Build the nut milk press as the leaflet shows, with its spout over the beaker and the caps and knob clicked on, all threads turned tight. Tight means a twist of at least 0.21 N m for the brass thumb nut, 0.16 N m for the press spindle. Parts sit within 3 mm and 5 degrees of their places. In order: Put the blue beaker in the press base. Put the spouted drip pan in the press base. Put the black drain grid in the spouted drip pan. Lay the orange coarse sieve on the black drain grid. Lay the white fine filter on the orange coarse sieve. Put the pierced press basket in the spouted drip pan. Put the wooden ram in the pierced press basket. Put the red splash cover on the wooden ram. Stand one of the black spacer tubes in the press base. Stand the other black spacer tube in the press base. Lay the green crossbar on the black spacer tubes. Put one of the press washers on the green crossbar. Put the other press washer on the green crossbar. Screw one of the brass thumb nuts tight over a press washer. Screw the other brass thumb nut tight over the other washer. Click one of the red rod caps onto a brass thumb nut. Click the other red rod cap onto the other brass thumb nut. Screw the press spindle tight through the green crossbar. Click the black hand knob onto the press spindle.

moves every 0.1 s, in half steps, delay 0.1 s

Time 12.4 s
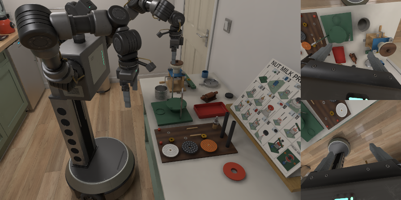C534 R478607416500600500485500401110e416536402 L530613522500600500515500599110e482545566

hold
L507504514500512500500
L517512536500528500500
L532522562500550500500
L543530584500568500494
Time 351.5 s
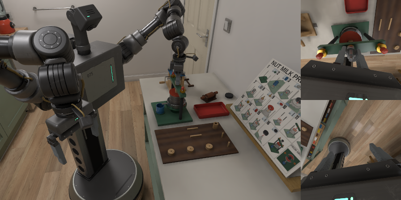C534 R446607353500600500447500415110e384536365 L534638498500600500468500405030e531553558

L500502500498616501500e499500503
L500502500498616501500
L500502500498616501500
L500502500498616501500e499500503
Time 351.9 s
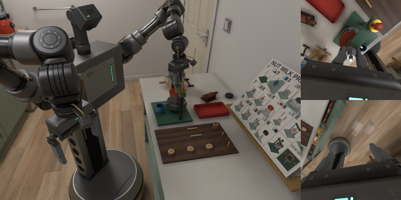C534 R446607353500600500447500415110e384536365 L534639498500600500416500447030e530552558

L500502500498618501500
L500502500498616501500
L500502500498616501500e498500501
L500502500500616500500
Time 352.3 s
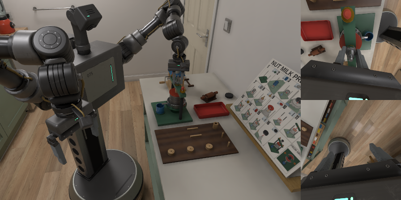C534 R446607352500600500447500415110e384536365 L534639498500600500402500522030e530552558

L500502500500612500500
L500502500500588500500
L500502500500560500500
L500502500500544500500e497498499
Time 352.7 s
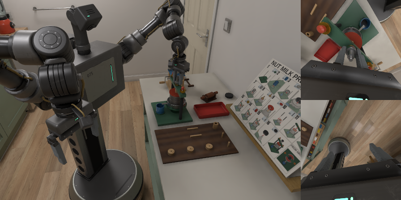C534 R446607352500600500447500415110e384536365 L534639498500600500436500577030e530552559

L500502500500540500500
L500502500500538500500
L500502500500542500500
L500502500500566500500
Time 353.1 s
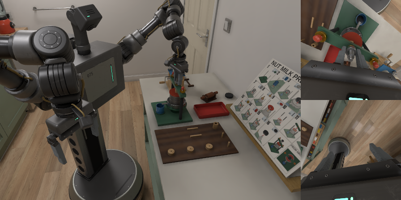C534 R446607353500600500447500415110e384536365 L534639498500600500459500591030e530552558

L500502500500588500500e499496498
L500502500500568500500
L500502500500532500500
hold
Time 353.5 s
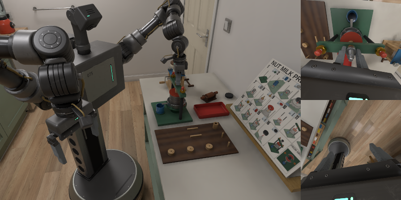C534 R446607353500600500447500415110e384536365 L534639498500600500503500600030e530551558

hold
L500500500500500500500
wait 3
L500500500500500500511
hold
hold
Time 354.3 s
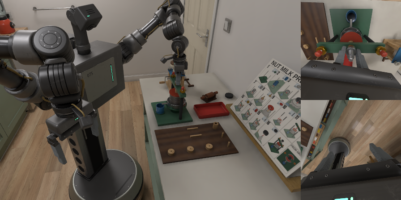C534 R446607353500600500447500415110e384536365 L534639498500600500505500600034e530551558

hold
L500500500500496500500
L500500500500462500500
L500502500500420500500
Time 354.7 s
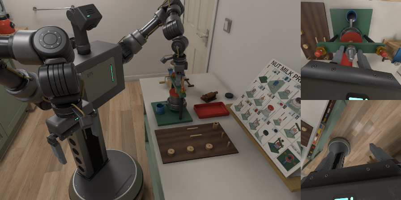C534 R446607353500600500447500415110e384536365 L534639498500600500497500600041e530551558

L500502500500390500500e502502499
L500502500500382500500
L500500500500380500500
L500500500500378500500e501502502
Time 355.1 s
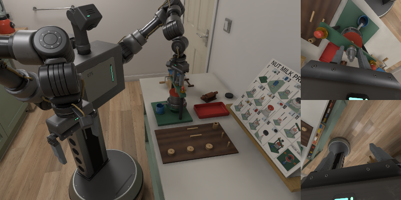C534 R446607353500600500447500415110e384536365 L534639498500600500437500577041e530552558

L500500500500380500500
L500500500500380500500
L498498501500380500500e501500502
L500500500500380500500
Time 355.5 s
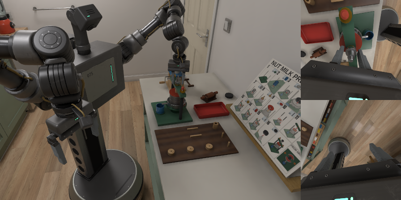C534 R446607352500600500447500415110e384536365 L534639498500600500400500508041e531553558

L500500500500380500500e499498503
L500500500500378500500
L501500502500380500500
L500500500500380500500e503502501
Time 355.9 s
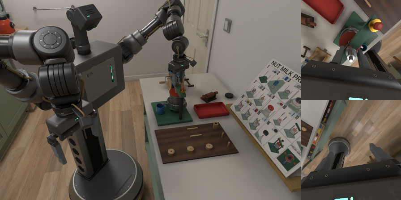C534 R446607352500600500447500415110e384536365 L534639498500600500425500434041e531553558

L500500500500380500500
L500498500500380500500e498498501
L498500501500380500500
L500500500500378500500
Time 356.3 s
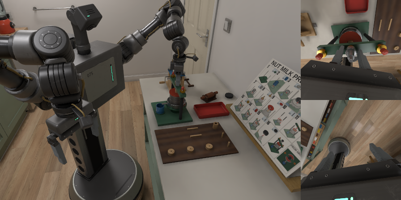C534 R446607353500600500447500415110e384536365 L534639498500600500496500400041e531553559

L500500500500380500500e502500499
L500500500500380500500
L500500500500380500500
L498500501500380500500e500502500
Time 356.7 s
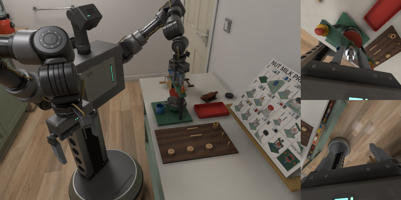C534 R447607353500600500447500415110e384536365 L534639498500600500570500428041e531553559

L500500500500380500500
L500500500500378500500
L500500500500380500500e502502499
L500500500501382502500
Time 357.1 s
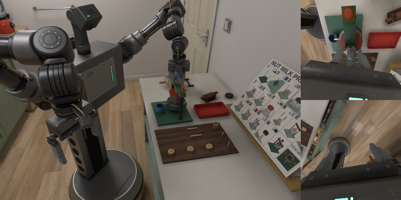C534 R446607353500600500447500415110e384536365 L534639498500600500600500500041e532554559

L500500500501416502500
L500500500500460500500
hold
hold
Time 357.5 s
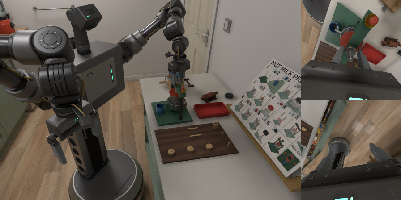C534 R447607352500600500447500415110e384536365 L534639498500600500589500546041e532555558

L498498501498500501460
L498500501500500500460
L500500500500500500461
hold
